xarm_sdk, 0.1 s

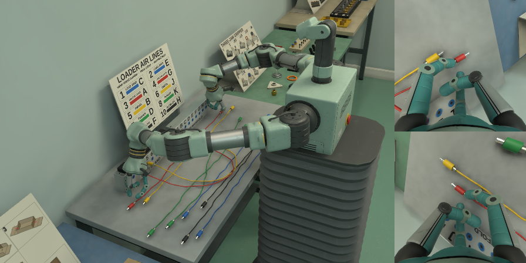R 597 -336 45, 0 -42 -91, 0 91 -42, 29, tips 0 29 103, 17 9 146, -17 9 147. L 594 407 47, -2 42 -91, -5 90 42, 29, tips 0 -29 102, 17 -10 146, -17 -9 146. Base. Camera -312 1406 1160, 43 -72 -54, -87 -49 -5
right.set_servo_cartesian([597.4, -335.8, 44.7, -154.9, -0.2, 179.8])
right.set_gripper_position(173)
right.move_thumb(0.0, 28.7, 102.6)
right.move_index(17.0, 9.4, 146.2)
right.move_middle(-16.7, 9.5, 146.6)
left.set_servo_cartesian([594.3, 407.2, 47.5, 155.0, -0.1, -177.0])
left.set_gripper_position(171)
left.move_thumb(0.0, -28.6, 102.4)
left.move_index(16.6, -9.7, 146.4)
left.move_middle(-16.7, -9.3, 146.4)
base.move(0.0, 0.0, 0.0)

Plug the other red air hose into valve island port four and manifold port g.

right.set_servo_cartesian([595.8, -348.5, 26.3, -155.0, -0.3, 180.0])
right.set_gripper_position(172)
right.move_thumb(0.0, 28.6, 102.6)
right.move_index(16.9, 9.4, 146.3)
right.move_middle(-16.6, 9.5, 146.6)
left.set_servo_cartesian([592.4, 421.9, 38.9, 155.0, -0.1, -185.0])
left.set_gripper_position(170)
left.move_index(16.5, -9.8, 146.5)
left.move_middle(-16.5, -9.4, 146.5)
